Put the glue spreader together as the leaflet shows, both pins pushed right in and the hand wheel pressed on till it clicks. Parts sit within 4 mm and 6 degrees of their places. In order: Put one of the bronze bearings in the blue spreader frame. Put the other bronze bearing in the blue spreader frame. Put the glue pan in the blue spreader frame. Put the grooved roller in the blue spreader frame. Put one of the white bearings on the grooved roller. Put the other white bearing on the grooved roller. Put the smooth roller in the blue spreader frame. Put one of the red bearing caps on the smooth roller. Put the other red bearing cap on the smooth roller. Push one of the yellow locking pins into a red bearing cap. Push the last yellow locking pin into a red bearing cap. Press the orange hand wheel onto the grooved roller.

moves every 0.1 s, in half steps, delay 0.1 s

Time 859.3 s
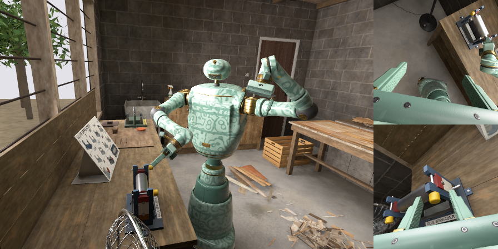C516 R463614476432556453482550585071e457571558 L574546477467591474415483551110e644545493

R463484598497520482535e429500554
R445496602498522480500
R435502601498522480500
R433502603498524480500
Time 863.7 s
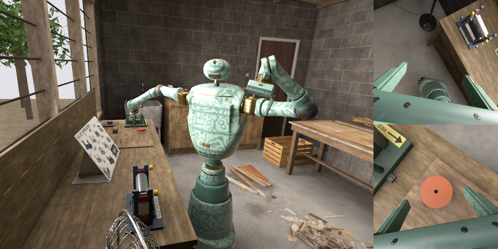C516 R397634715520590539590499456106e448551682 L573546478467591474415483551110e644546493

R500500500
hold
hold
hold
R500500497
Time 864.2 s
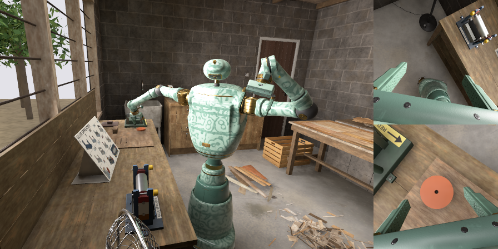C516 R397634715520590539590500456106e448551682 L574546477467591474415483551110e644546493

hold
hold
hold
R502514504
R505532509500498500500
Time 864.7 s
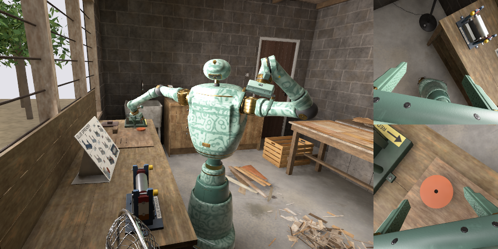C516 R397635715519590539590500456106e448551682 L574546477467591474415483551110e644546493

R506544512499498502500
R504546514
R504538511
R504530508
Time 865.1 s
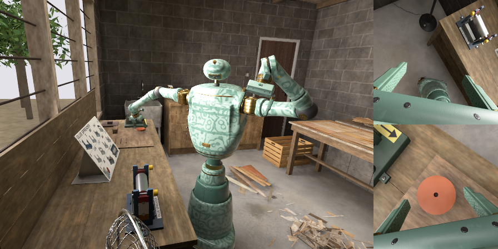C516 R398643717519590539590500457106e446555681 L574546478467591474415483551110e644546493

R502524507499498502500
R501520506
R502512504
hold
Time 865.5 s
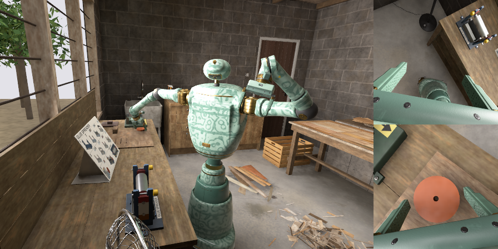C516 R398649719518591538591500457106e444558679 L574546478467591474415483551110e644546493

hold
R500500500500500500460
R500500500500500500460
R498498499500500500460
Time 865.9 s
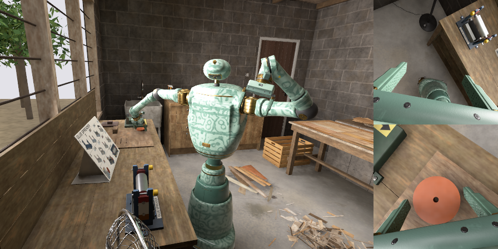C516 R398649719518591539591500457091e444558679 L574546477467591474415483551110e644546493

R500498500500500500490
R500498500500500500490
R502498501500500500490
hold
hold
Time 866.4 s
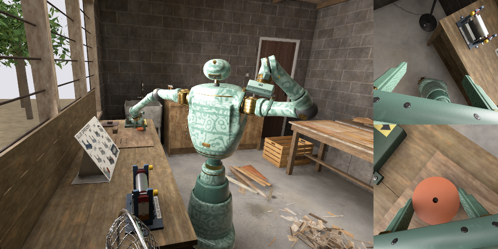C516 R398649719518591538591500458083e444558679 L574546478467591474415483551110e644546493

R501500498
hold
hold
hold
R500476500
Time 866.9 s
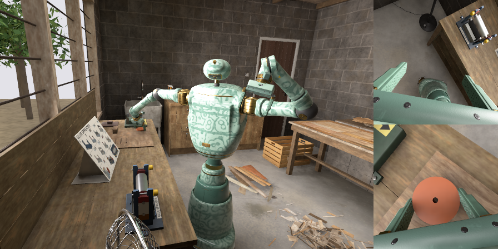C516 R398649719518591538591500458083e444558679 L574546478467591474415483551110e644546493

R501450498
R506426487497500500500
R505416465494500501500
R502434433491496505500e543456529
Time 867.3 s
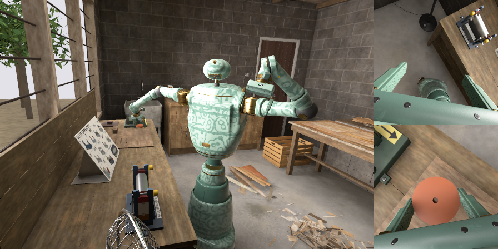C516 R399636715517591537591500458083e450549684 L574546478467591474415484551110e644546493

R500462403487494507500
R501484386483492509500
R502492382483494509500
R505494378483494509500
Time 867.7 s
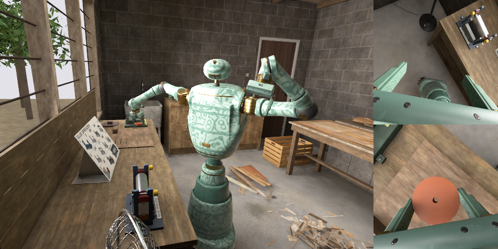C516 R399630694509595529593502463083e456543687 L574546478467591474415484551110e644546493

R503492380483492509500e509496505
R502492379481492511500e505502504
R502492379480492509500e500502500
R503492380481492508500e491504495
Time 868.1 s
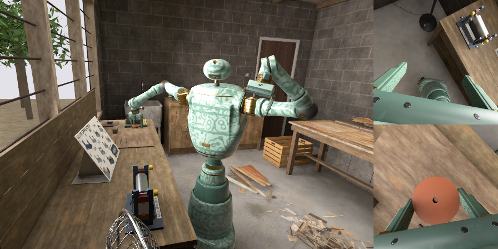C516 R399628669501598517594505468083e457542688 L574546478467591474415484551110e644545493

R505492378483492509500e486506492
R504492376483492509500e482510491
R508494378481492508500
R506494380479492507500
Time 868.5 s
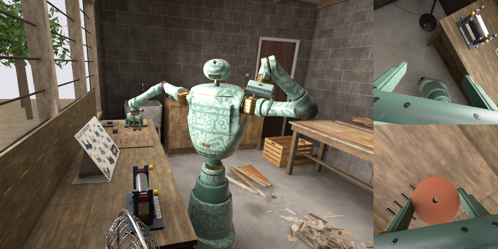C516 R401626644494600505596507472083e453544686 L574546477467591474415483551110e644545493

R509496379479492507500
R512496379479492504500
R516498380479492504500e466522473
R518498381478492503500e466526473
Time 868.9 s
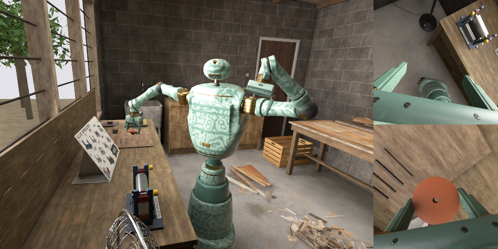C516 R403626619491599491597506477083e446547680 L574546477467591474415483551110e644546493

R519500383478492503500
R521500381477492500500
R525504382477492500500
R525504382476492498500
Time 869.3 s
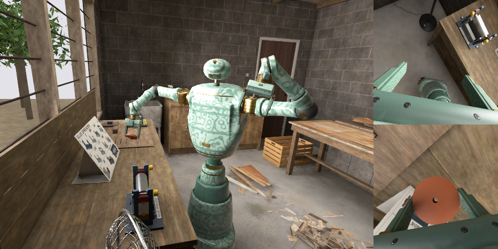C516 R408627595492596475598503481083e438551672 L574546477467591474415483551110e645545493

R528506382475490496500
R531508384475490496500
R531508387475492496500
R535510385474492494500
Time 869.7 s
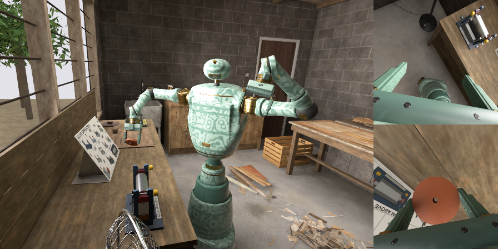C516 R414628571497591458599498488083e430556660 L574546477467591474415484551110e645545493

R537512386473492492500
R538512387472490490500
R540512389472490490500
R542514390473490489500
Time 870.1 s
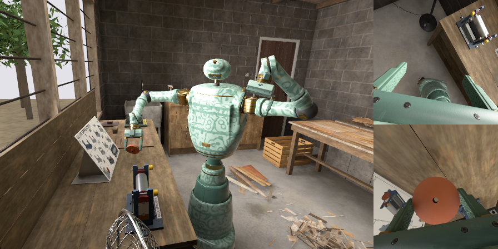C516 R422631547506581442599489496083e424562646 L573546477467591474415483551110e645545493

R543516388473490489500e483532422
R544516390473490489500e488534419
R544514390472490490500e495540419
R543514391473490489500e504550421
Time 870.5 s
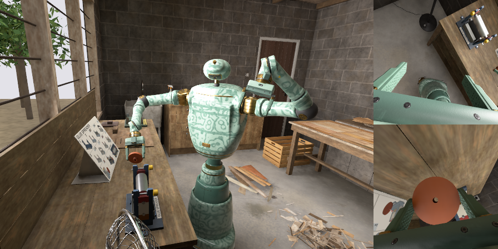C516 R432634524518568429598481506083e422569629 L573546477467591474415483551110e644545493

R542514393472490488500e511560422
R543516391472490488500e524576425
R542514393473492489500
R541512394475492490500
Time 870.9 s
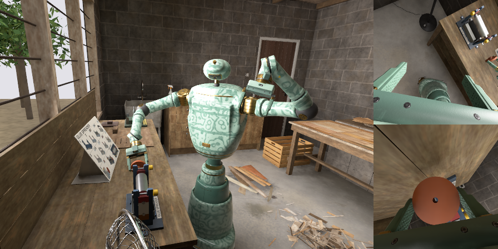C516 R441637501529551419595474517083e427584613 L573546477467591474415483551110e644545493

R537510402478494493500
R528508420485496496500
R516504444492500497500
R507502472
